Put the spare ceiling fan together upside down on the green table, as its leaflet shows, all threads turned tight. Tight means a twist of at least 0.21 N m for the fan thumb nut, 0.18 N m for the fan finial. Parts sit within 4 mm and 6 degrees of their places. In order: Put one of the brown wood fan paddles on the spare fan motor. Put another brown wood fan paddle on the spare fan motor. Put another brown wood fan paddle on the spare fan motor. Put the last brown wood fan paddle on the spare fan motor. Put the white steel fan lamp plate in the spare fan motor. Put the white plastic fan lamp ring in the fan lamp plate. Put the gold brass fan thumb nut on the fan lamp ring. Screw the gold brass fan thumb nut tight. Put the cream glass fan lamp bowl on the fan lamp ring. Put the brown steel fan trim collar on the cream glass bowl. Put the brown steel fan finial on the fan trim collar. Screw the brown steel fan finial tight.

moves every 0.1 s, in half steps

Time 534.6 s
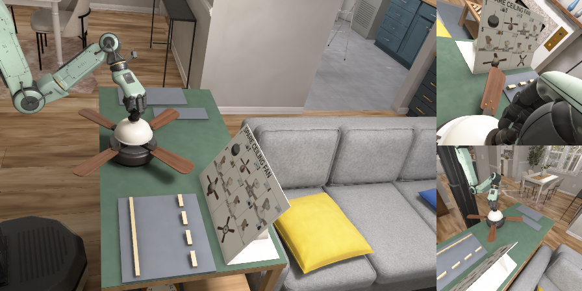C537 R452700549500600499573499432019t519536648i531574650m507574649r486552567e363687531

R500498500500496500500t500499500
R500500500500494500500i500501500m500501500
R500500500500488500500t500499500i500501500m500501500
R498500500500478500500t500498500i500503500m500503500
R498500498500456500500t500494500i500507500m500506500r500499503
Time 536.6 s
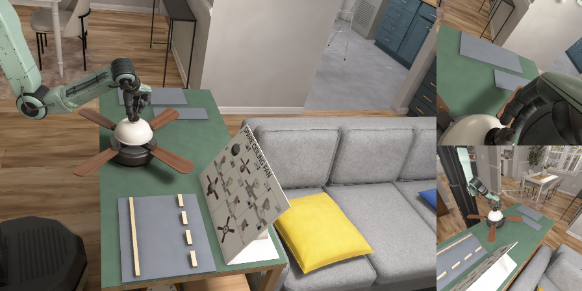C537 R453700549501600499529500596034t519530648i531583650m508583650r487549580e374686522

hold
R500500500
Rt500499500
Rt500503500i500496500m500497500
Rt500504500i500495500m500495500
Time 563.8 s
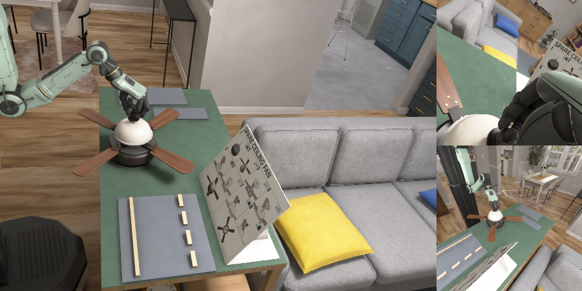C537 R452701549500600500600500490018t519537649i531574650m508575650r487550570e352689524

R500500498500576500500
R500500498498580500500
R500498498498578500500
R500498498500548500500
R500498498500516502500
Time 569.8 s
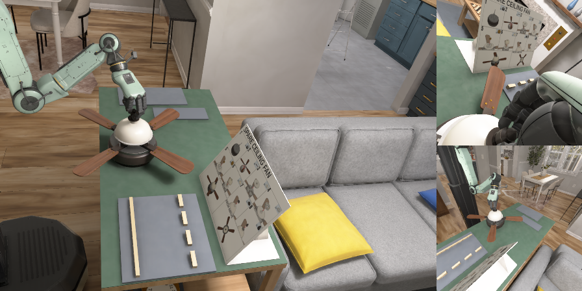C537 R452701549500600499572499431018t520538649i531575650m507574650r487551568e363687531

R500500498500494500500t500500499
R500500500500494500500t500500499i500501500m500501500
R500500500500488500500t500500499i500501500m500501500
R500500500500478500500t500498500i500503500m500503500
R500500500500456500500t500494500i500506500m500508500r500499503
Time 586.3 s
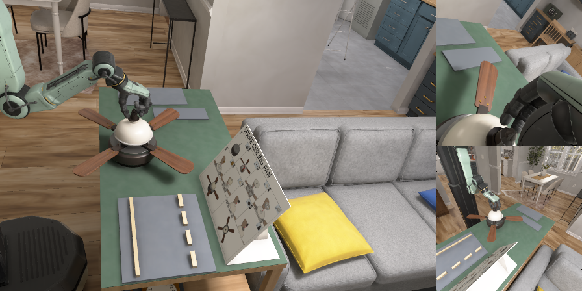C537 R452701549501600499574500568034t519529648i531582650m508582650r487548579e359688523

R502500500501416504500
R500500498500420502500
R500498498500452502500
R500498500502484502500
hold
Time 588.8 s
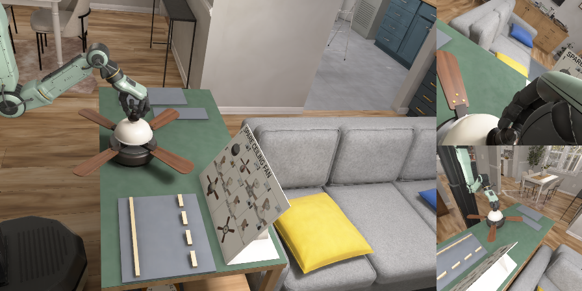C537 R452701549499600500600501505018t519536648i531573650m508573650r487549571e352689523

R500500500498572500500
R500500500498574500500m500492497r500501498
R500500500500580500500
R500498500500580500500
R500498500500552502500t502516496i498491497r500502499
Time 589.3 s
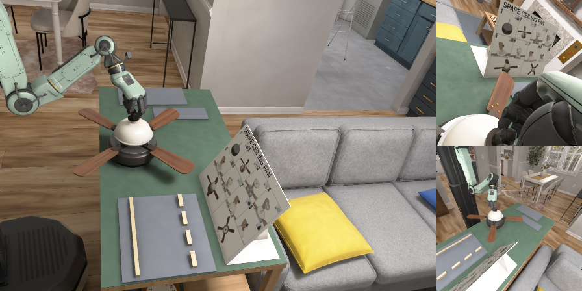C537 R452701549501600500578499437018t520536648i531573650m509573650r487550568e361688529

R500498500500518502500
hold
hold
hold
R500500500500498500500t502513497i499493498m499494498
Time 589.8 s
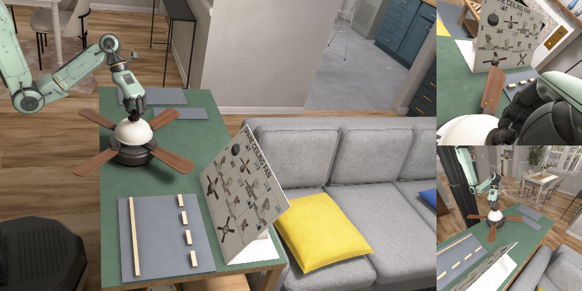C537 R452701549500600500572500431018t519536648i531573650m509573650r487552567e363687531

R500500500500496500500t501505499i500497499m500498499
R498500500500494500500t500499500i500501500m501500500
R500500500500494500500m500501500
R500500500500488500500t500499500i499501500m500501500
R500500500500476500500
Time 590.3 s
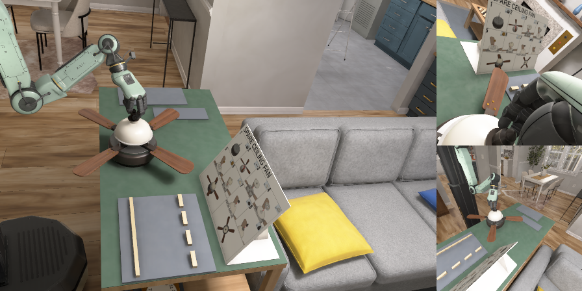C537 R452701549500600500576500435021t519534648i531575650m509574650r487552567e361688530

R500500500500454500500t500498500i500502500m500503500
R500500500500432500500t500494500i500507500m500508500r500499503
R498500498500424500500t500494500m500509499r500498506
R498500498500426500500t500497500m500505500r500499506
R500500500502428498500r500499507
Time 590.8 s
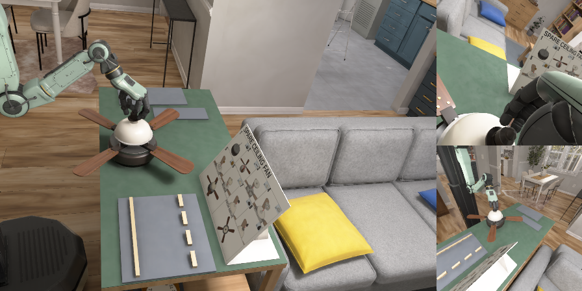C537 R452701549499600498600501490035t519528648i531582650m509584650r487550573e353689524

R502500500502428498500t500501500r500499506
R500500500502428500500r500498505
R500500500502428500500
R500498498500428500500
R500498498500426500500
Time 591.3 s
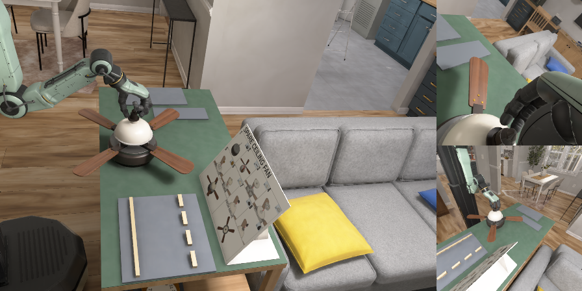C537 R452701549500600499583500556035t519529648i531583650m509583650r487548579e357688523

R500500500502422502500
R502502500502416502500
R502500500500418502500
R500498498500450502500
hold
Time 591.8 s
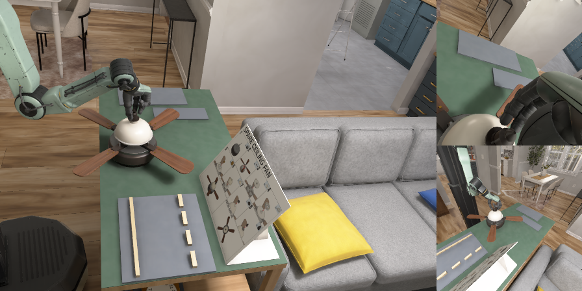C537 R452701549501600499529501596035t519529648i531583650m509583650r487548579e373686522

hold
hold
hold
Rt500502500i500498500m500497500
R502502500500502500500t500504500i500495500m500494500
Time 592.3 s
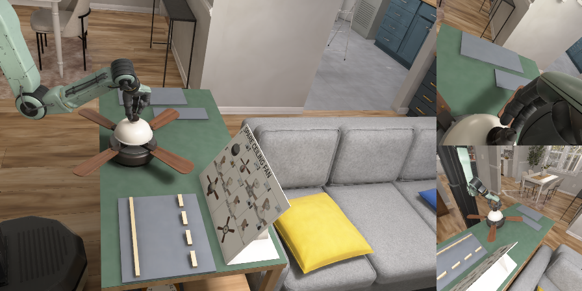C537 R452701549500600499529501596035t519529648i531583650m509583650r487548579e373686522

Rt500504500i500495500
R498500502500502500500t500504500i500495500m500494500
R498498502500504500500t500504500i500495500m500494500
R500500500500506500500t500504500i500495500m500494500
R502500500500508500500t500501500i500495500m500499499
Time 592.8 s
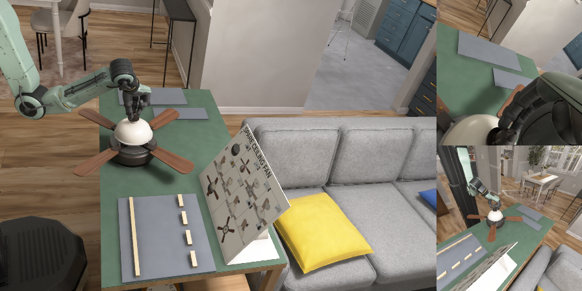C537 R452701549500600499532501595021t520535649i531574650m509575651r487548579e372686522

R500500498500516500500t500502499i500498499m499497498
R498500498500546500500t501509497i499496498m499494497r500500498
R498500500500574500500t501514497i499494498m499492498r500500496
R498500500500582498500t501514496i498493498m500492497
R498500500500580498500t502516496i498492498m500492497r500500496
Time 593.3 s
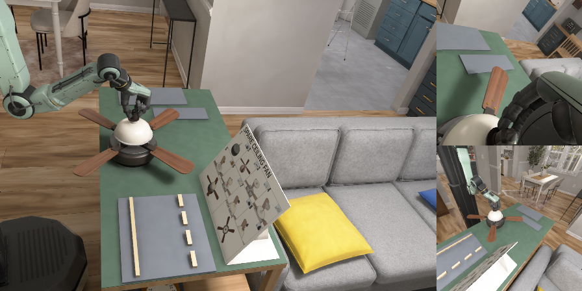C537 R452701549499600500573501569018t519537648i531573650m508573650r487548576e360688523

R498500502498578498500t502516495i498492497m500491496r500500497
R500500502498574500500r500500497
R500500500500570500500r500501497
R498500500500570498500r500501497
R498498502498572498500
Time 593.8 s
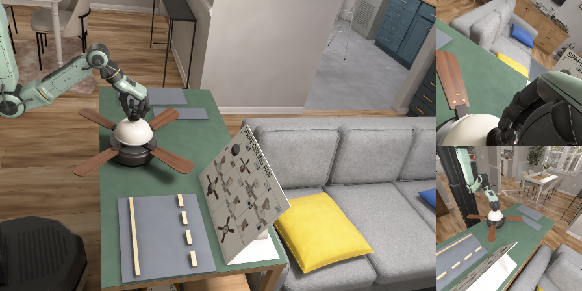C537 R452701549500600500600500505017t520537648i531573650m508573650r487549571e352689523

R500500502498572500500r500501497
R500500502500574500500
R500498502500580500500
R500500502500580502500r500502499
R500498502498552502500
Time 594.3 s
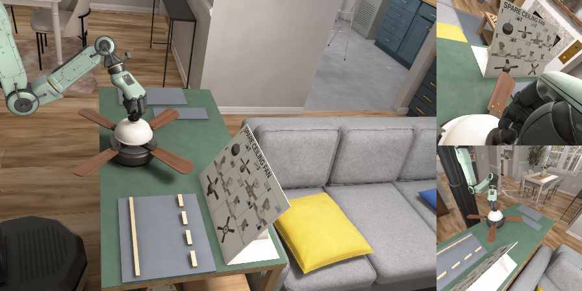C537 R452701549500600500578500437017t519537648i531573650m508573650r487551568e361688529

hold
hold
Rt502510498i499494499m500494498
R500500500500496500500t501504499i500498499m500498499
Rt499500500i500500499m500501500
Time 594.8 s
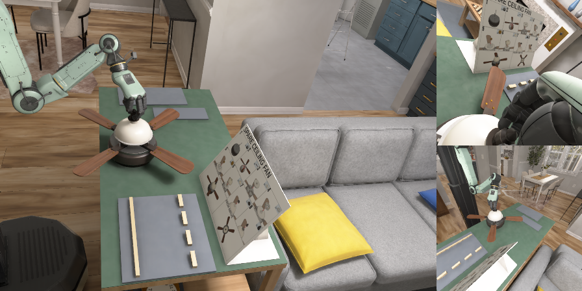C537 R452701549500600499573499432018t519536648i531573650m508574650r487552567e362687530

R498500500500494500500t500500499i500501500
R500500500500488500500t500499500i500501500m500501500
R500500500502476500500
R500500500502452500500t500498500i499502500m500502500
R498500500500432500500t500494500i500506500m500508499r500499503
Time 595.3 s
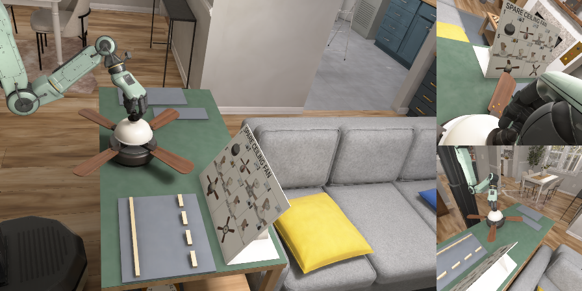C537 R452701549500600500586500450023t519534648i531576650m508576650r487552567e358688527

R498498500500424500500i500506500m500509499r500499506
R500498498500426500500i500505500m500505499r500499506
R500500498500428498500t501500500m500501500r500499506
R500500500502428500500r500498505
R500500500502428500500m500499501r500498505
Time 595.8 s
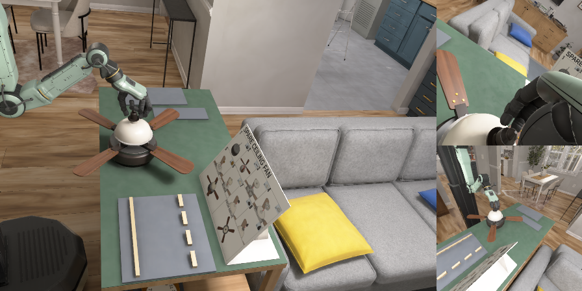C537 R452701549499600499598501518034t519530648i530582650m508584649r487550576e352689523

R500500498502428500500
R500500498500428500500
R502500500500426500500t500500501r500500501
R502500500502422502500
R500500500502414502500
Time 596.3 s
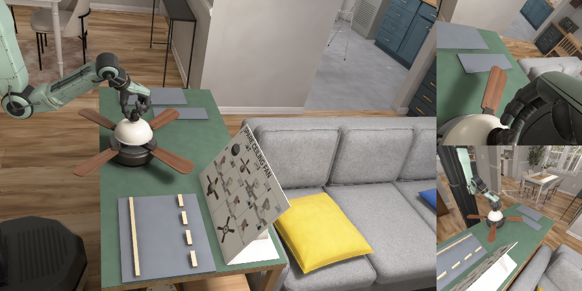C537 R452701549500600499563501578034t519530649i530583650m508583650r487549580e363688523

R500500498502420502500
R502500498500452502500
R500498500500484502500
R498498502
hold
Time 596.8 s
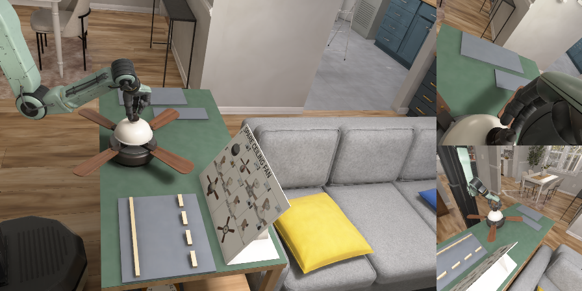C537 R452701549500600499528501596034t519530649i530583650m508583650r487549580e374686522

hold
Rt500502500m500499500
Rt500505500i500497501m500496500
R500500500500502500500t500506500i500496501m500494500
Rt500506500i500495500m500494500
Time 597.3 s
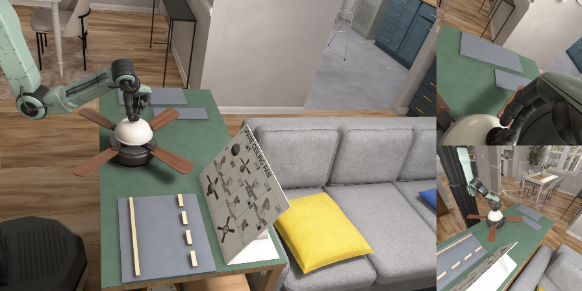C537 R452701549500600499529501596027t519534649i531580651m508579650r487549580e374686522

R500500500500502500500t500502500i500493500m500494500
R500500500500504500500t500500499i500493499m500494499
R500500502500506500500i500493499m500497499
R500500502500508500500t501507499i500497499m500497499
R498500500500516500500t502519495i499494498m499494497r500500497
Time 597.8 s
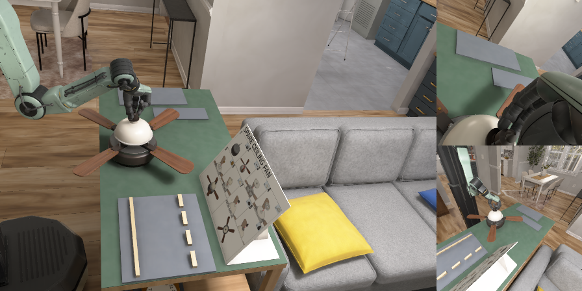C537 R452701550500600499534501594021t519534649i531573650m508574650r487549580e372686522

R498500498500546500500t503528491i498490496m499490495r500500496
R500500500500574500500t504529490i498488496m499488495
R502500502500582498500r500500497
R502500502498580498500t506527491r500500497
R502498500498572498500t509527491m500488495r500500497
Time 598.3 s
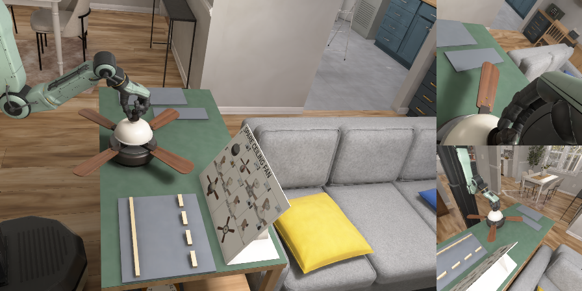C537 R452701549499600500578501563017t515537648i531572650m508574650r487549575e358688523

R502498498500554498500r500501497
R502498498500536498500t510527491r500501497
R502498498498526498500
R502498500498518500500t511527491i497489496r500501497
hold
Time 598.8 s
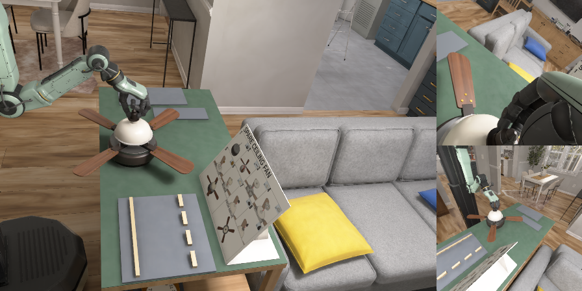C537 R452701549500600500597500526016t515537648i531572650m509574650r487550570e352689523

R502500498500502500500
Rt511528490m499487494r500501499
hold
R502500498500504500500
R502500498500518500500
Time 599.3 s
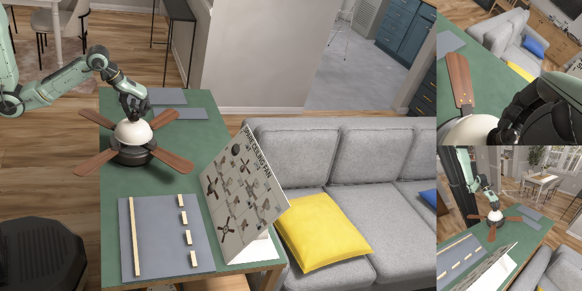C537 R452701549500600500597500524017t517537648i531572650m509574650r487551568e352689523

R502500498500526500500
R502500500500524500500
R502498498498520500500t511528491
hold
hold
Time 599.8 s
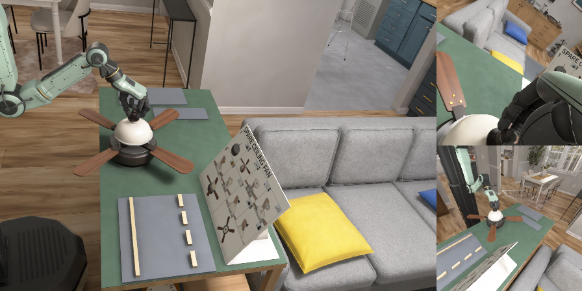C537 R452701549500600499600500506017t517537649i531572650m509574650r487551568e352689523

R502500498500514500500
R502500498500528500500
R502500498500528500500
R502500498500520500500
R502500498500512500500t512528490
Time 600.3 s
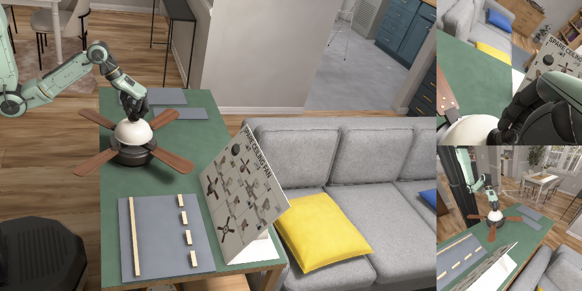C537 R452701549500600500599500489017t517537649i531572649m509574650r487551568e352689524

hold
hold
R502500498500514500500
R502500498500528500500
R500500498500528502500
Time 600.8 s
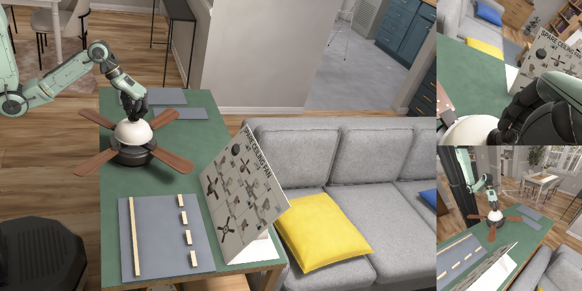C537 R452701549501600500598499478017t518537649i531572649m509574650r487551568e353689524

R500500498500522502500
hold
hold
R500500498500510500500
R500500498500518500500
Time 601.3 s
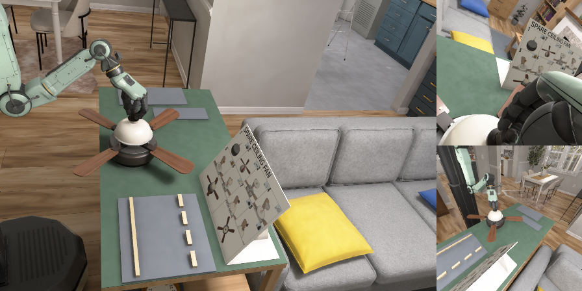C537 R452701549500600500594500467017t518537649i531572649m509574650r487551568e355688525

R500500498498520500500t513528490
R502500498498520502500
R502500498500514502500
hold
Rt504527490m499486494
